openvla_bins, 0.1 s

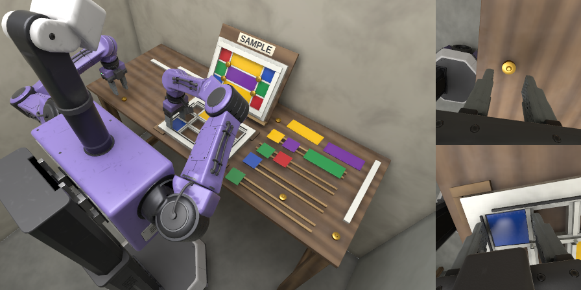R -175 -102 1077, -12 61 78, 63 -56 53, 65. L -437 -251 1153, 0 62 79, 63 -61 48, 41. Base. Camera 819, 0 -62 -79

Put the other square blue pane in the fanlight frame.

129 125 124 128 128 128 177 128 128 128 128 128 128 112 128 128 128
